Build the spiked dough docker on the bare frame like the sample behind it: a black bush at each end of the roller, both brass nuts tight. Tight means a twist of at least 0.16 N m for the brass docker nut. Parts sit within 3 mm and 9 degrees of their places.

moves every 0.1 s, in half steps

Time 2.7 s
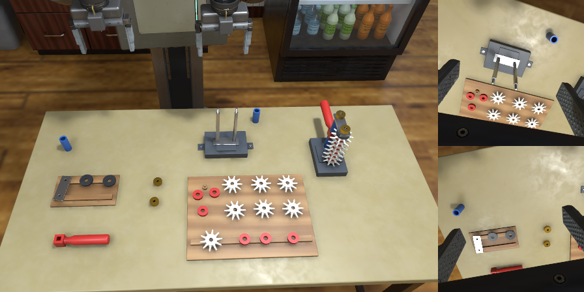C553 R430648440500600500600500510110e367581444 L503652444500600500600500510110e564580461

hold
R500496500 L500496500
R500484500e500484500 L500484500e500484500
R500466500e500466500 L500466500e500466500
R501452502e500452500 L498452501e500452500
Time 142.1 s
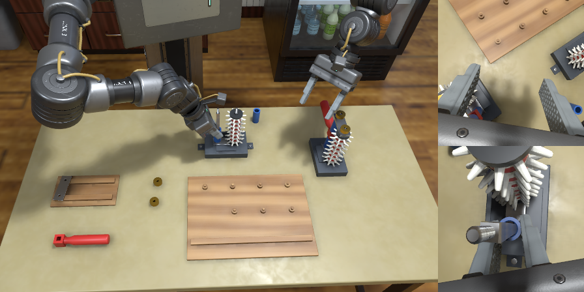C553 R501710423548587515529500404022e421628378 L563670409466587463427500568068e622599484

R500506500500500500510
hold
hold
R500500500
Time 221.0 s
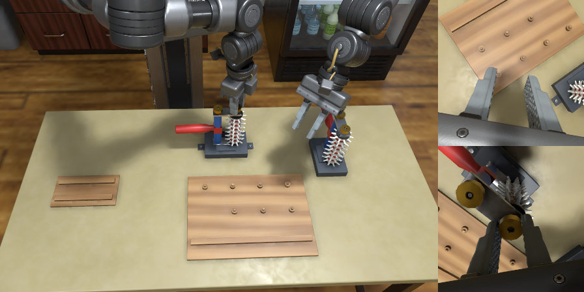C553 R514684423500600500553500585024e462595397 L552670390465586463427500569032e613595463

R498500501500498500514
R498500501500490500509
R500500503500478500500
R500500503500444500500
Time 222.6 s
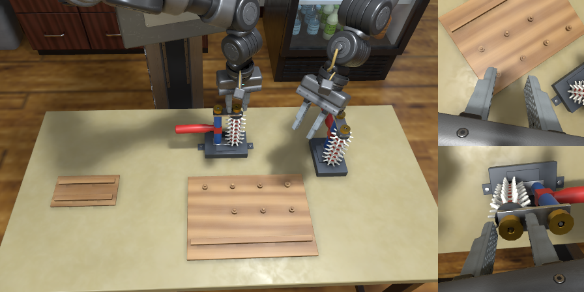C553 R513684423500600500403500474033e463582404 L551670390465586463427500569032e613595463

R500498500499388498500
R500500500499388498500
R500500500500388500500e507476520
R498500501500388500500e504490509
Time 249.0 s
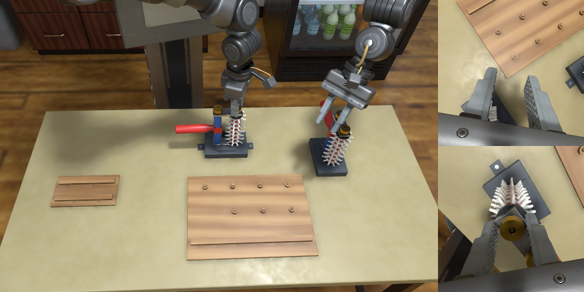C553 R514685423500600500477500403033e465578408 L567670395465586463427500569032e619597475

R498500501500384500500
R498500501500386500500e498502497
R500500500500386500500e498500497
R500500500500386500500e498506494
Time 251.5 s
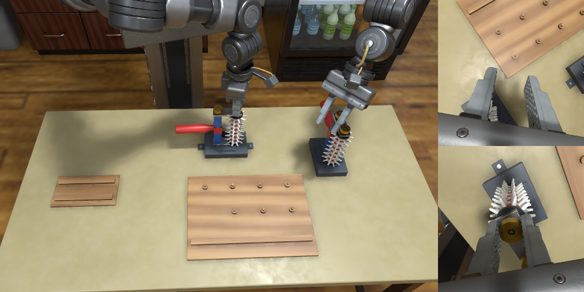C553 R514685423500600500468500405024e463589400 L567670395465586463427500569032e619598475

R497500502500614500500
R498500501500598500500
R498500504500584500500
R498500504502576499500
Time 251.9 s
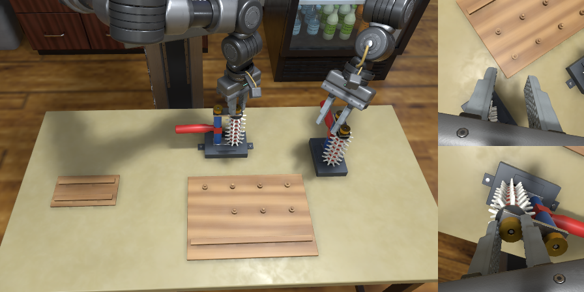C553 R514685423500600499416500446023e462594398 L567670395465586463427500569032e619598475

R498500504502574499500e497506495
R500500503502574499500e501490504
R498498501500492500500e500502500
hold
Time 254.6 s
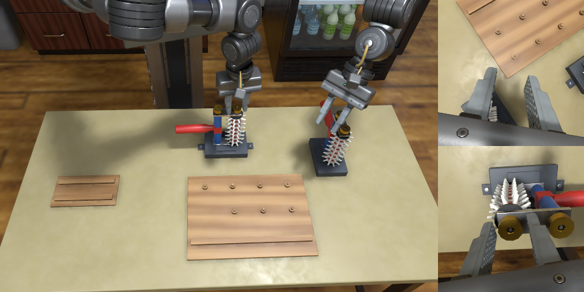C553 R513684423500600499402500480035e462592399 L567670395465586463427500569032e619598475

R485446493
R460432485e449434494
R434432476e426424489
R416442469e412438480
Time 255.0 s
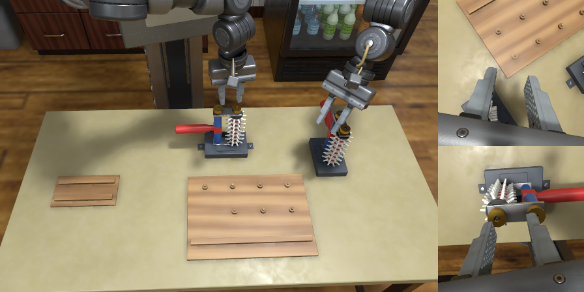C553 R507672420500600499402500480035e453581398 L567670395465586463427500569032e619598475

R407454466e404458473
R406462464e400468473
R415468467
R433474474
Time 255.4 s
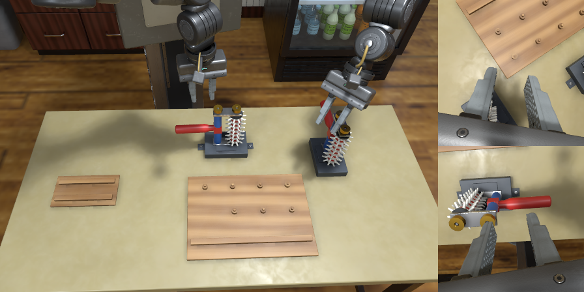C553 R488664413501600499402501480035e434574393 L567670395465586463427500569032e619598475

R457482484
R481492494
hold
hold
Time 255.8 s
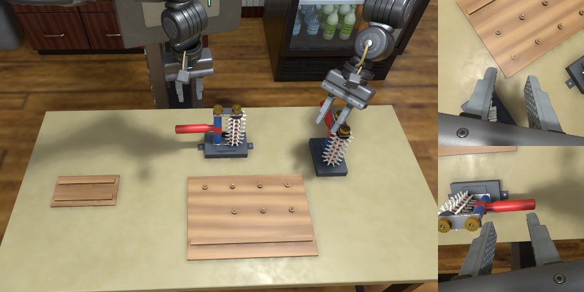C553 R483662412500600499402500480035e427572392 L567670395465586463427500569032e619598475

hold
hold
hold
hold
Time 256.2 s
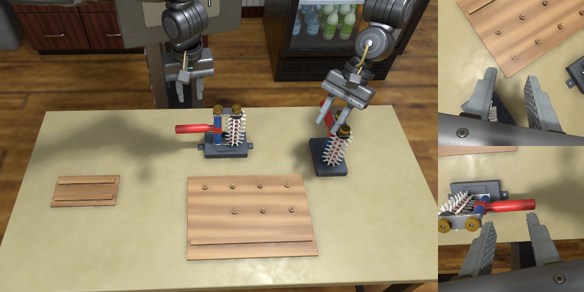C553 R483662412500600499402500480035e427572392 L567670395465586463427500569032e619598475

R500502500
hold
hold
hold
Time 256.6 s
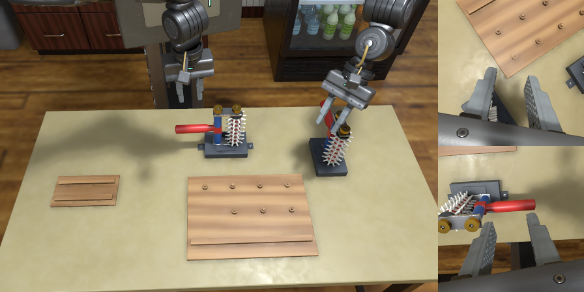C553 R483662411500600499402500480035e427573392 L567670395465586463427500569032e619598475

hold
hold
hold
hold
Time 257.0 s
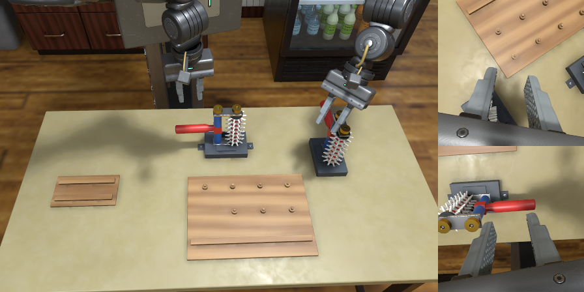C553 R483662411500600499402500480035e427573392 L567670395465586463427500569032e619598475

hold
hold
hold
hold
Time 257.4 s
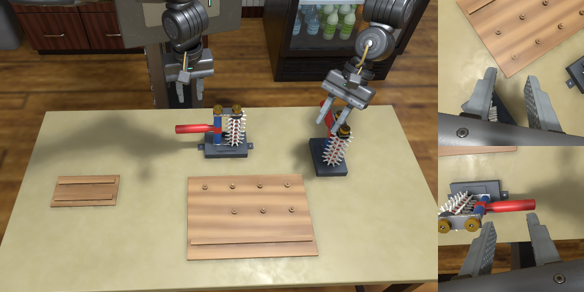C553 R483662411500600499402500480035e427573392 L567670395465586463427500569032e619598475

done
